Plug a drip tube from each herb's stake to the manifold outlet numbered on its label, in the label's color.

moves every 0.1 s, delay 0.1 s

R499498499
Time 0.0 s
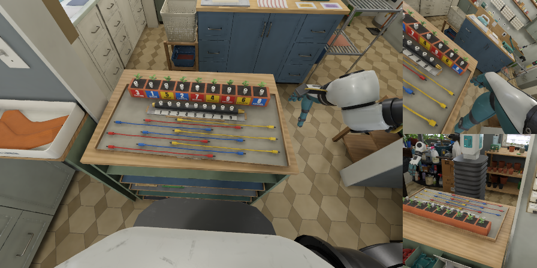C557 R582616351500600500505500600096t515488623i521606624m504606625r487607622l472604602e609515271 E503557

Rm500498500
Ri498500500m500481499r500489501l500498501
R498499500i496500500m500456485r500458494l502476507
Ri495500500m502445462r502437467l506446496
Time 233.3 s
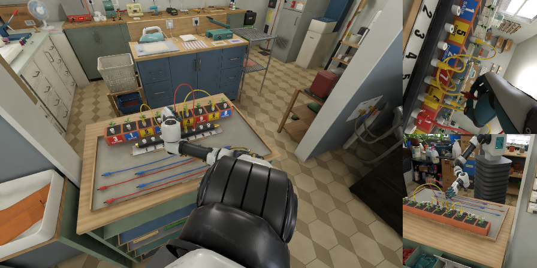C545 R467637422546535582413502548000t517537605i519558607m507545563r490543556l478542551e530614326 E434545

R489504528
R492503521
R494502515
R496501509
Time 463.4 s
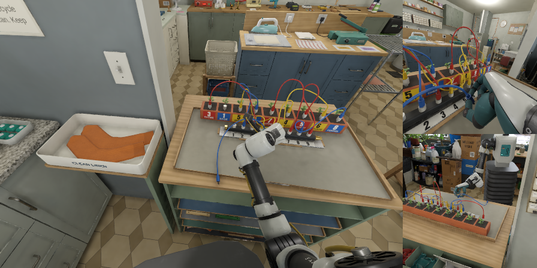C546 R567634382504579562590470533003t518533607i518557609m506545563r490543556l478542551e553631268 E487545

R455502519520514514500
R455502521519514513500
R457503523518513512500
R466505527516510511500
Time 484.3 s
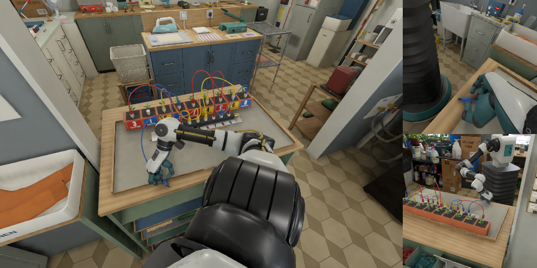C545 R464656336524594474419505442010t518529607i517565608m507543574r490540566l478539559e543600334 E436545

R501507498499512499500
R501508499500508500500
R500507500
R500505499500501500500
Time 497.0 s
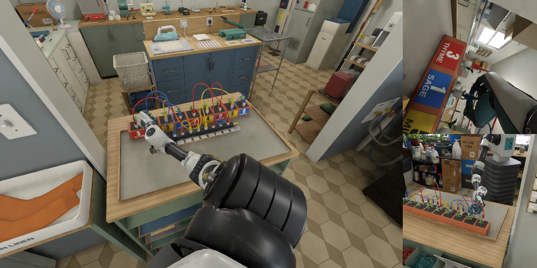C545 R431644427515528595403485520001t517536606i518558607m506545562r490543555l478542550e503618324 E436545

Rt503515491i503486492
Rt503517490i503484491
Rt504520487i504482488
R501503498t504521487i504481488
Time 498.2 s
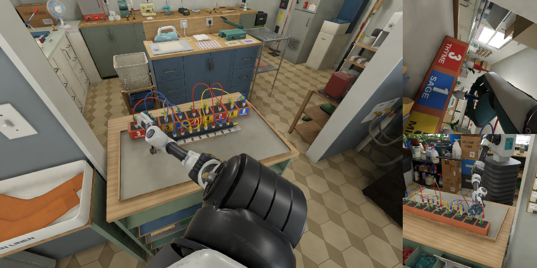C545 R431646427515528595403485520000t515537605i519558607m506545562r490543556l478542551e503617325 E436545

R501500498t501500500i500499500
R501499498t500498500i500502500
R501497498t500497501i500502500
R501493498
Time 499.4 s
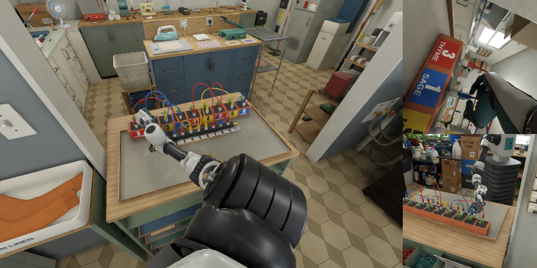C545 R431642426515529595403486520006t516532606i518562607m506544568r490541560l478541554e504618323 E436545

hold
Ri500495500
Ri501495500m500500501
Rt500498500i500497500
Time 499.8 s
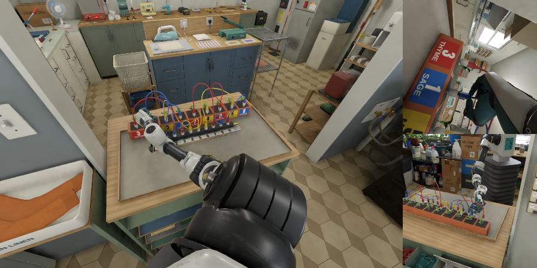C545 R431642426515528595403486520000t517536607i518558608m506544574r490540566l479539560e504618323 E436545

Rt501502497i501495497m500500499r500500499l500501499
Rt502509494i502490493m500500497r500500497l501500497
Rt502514492i503487491
Ri502488493m500500497r500500497l501500497
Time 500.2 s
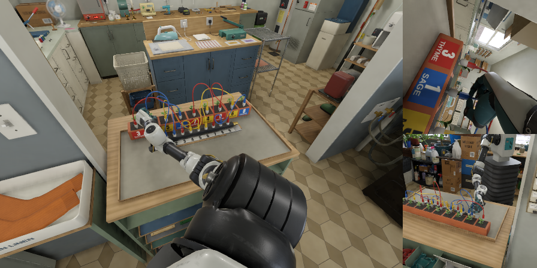C545 R431641426515528595403486520000t517536605i519554606m506544572r490540564l479539558e504618323 E436545

R501502497m500500497r500500497l501500497
R502506497t502513493m500500497
R503511497t503514493i502487493m500500497r500500497l500500498
R503515497t502514492m500500497l500500498
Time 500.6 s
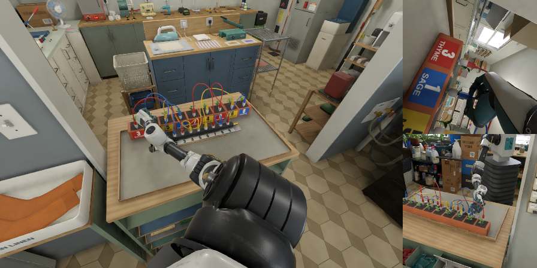C545 R431641427515528595403485520000t517537605i520554606m506544568r490540561l479539555e504618324 E436545

R503518497m500500497r500501497
R503519498i503486492m500500497l500501498
hold
hold
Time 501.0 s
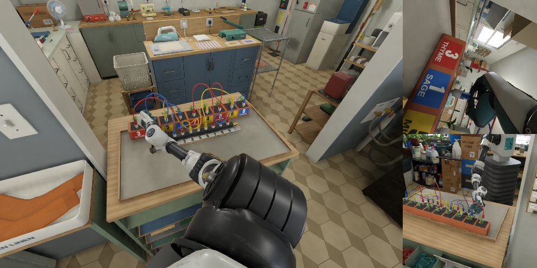C545 R431644428515527595403484520000t514539605i519555607m506544565r490541558l479539553e503617325 E436545

R502510496t505513493i503485491m500501499r500501499l500501499
R501506496
R501503496
R501500496m500501499r499501499l500501500
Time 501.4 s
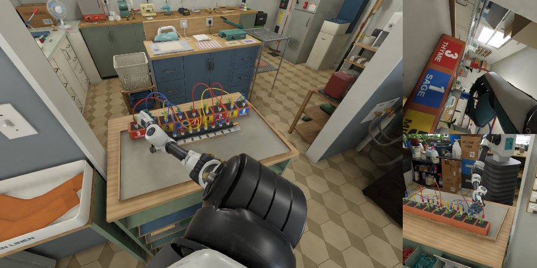C545 R431643427515529595403484520000t515539605i519555607m506545563r490542557l478541551e503617324 E436545

hold
hold
hold
R501499496t503511494i502488492m500499501
R500497496t502500499i500500497m500499505r501498502l501499503
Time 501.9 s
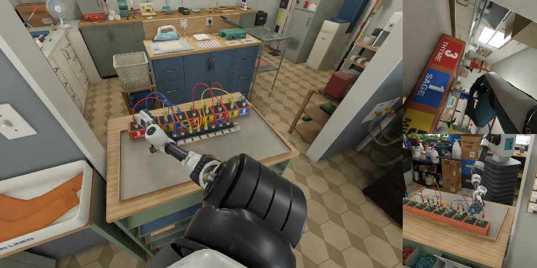C545 R431643427515529595403485520000t516539605i519555608m506545562r490542556l478542551e504618323 E436545

Rt501487502i498515500m500499508r500498507l501497505
R500497496t500481502i497519500m500501508r500498509l500498504
R500496491t500482502i497518501m500500504l500499503
R499495486t500490500i499508500m500499504r500501503
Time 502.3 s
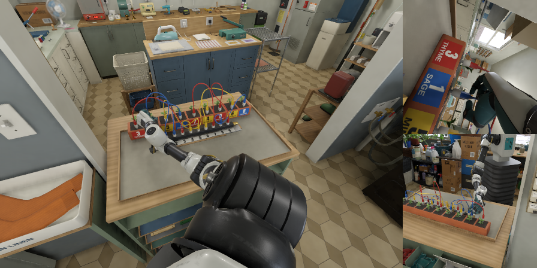C545 R431643426515529595403486520013t517528606i518567607m506544570r490540562l478539556e504618322 E436545

R500494479t500497500r500501501l501500502
R503493473
R508492464t500501500m500500501l500500502
R512492457l500500502
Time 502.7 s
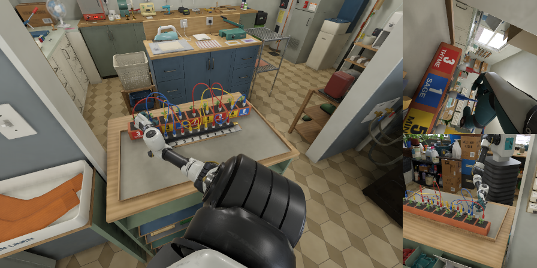C545 R431642419515529595403485520026t516519607i517575607m506543574r490540566l479539557e508622317 E436545

R514494454
R515497453
R515500453
R515503453
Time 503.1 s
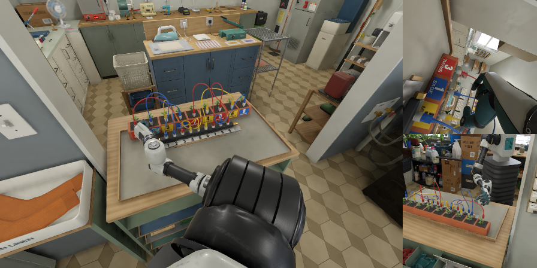C545 R437640399515529595403485520025t517519607i517575607m506543574r490541566l478539559e520628307 E436545

R515506453
R514507453
R513507456
R513507459
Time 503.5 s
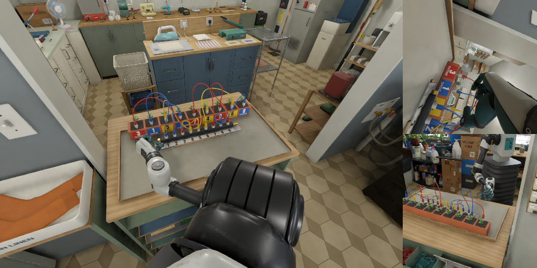C545 R444642378515529595403485520025t517519607i517575607m506543574r490541566l478539559e530632293 E436545

R511507466
R508505474
R504502486
R500500495
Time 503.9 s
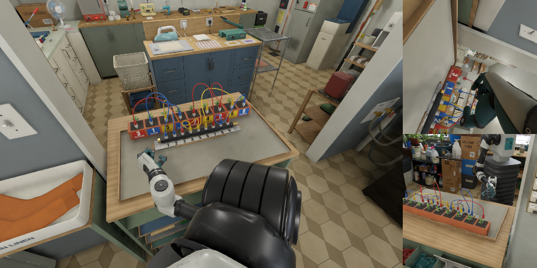C545 R449645364515528595403485520025t517519607i517575607m506543574r490541566l478539559e536633280 E436545

hold
hold
R499499500
hold
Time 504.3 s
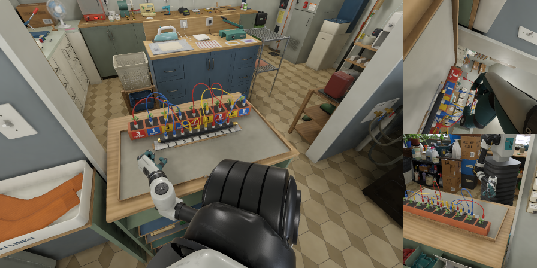C545 R449646363515528595403485520025t517519607i517575607m506543574r490541566l478539559e536633279 E436545

R499500500
R498501500
hold
hold
R503500510499499499500t500502500i500498500
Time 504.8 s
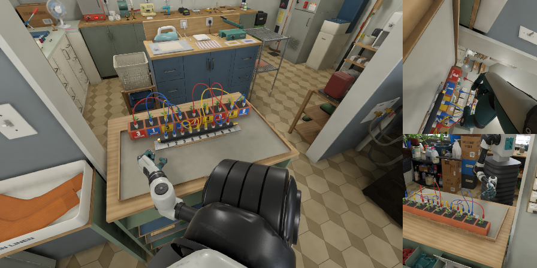C545 R449646363515528595403485520025t517519607i517575607m506543574r490541566l478539559e536633279 E436545

R508501522497497499500t501511500i501488501
R512502532494496499500
R514503537492495498500i501489500
R515503539491494498500t501506499
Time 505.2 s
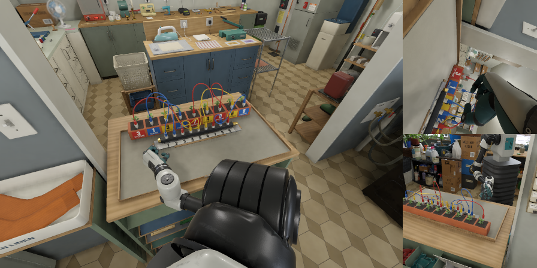C545 R452647372512533594402487517012t517527607i517566608m506543574r490541566l478539559e541629290 E436545

R514503538491493498500t500501500i500499499
R513502539490493497500t500497499i501495498m500500499r500500499l501500499
R511502540491494497500t499498500i500499500m499500500r500499500l501500500
R508503539492495498500t500501499i500497499m499500500
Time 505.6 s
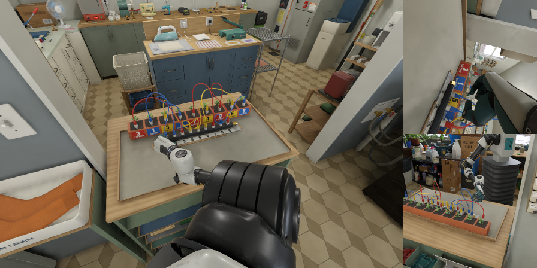C545 R458650389504546589401493508006t518531606i518561607m506543574r490541566l479539559e550616311 E436545

R505504538493496499500t501509497i501493497m500500498r500500498l500500498
R502503533496497499500t500502499i500499499m501500500r500501500l500500501
R501502526t500501501i499503501m500500501r500500501l500500501
R500502519
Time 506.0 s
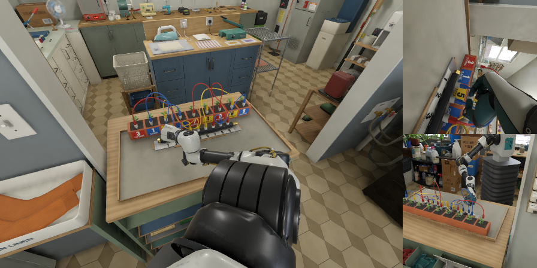C545 R461652405500554584400496502000t518535604i519555605m506543572r490540565l479539558e549608323 E436545

R499502515
R499501511
R499501508
R500500504
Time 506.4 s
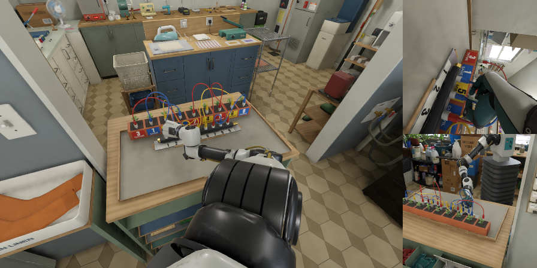C545 R461654412499554584400495502003t518534606i518560607m506543574r490540566l479539560e545609324 E436545

Ri500500501
hold
hold
hold
hold
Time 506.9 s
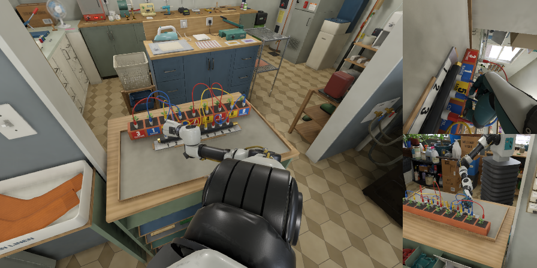C545 R461654414499554584400495502004t518533606i518561608m506543574r490540566l479539560e545609324 E436545

R500503501
R501506502
R501505501
hold
R500503500i500500499
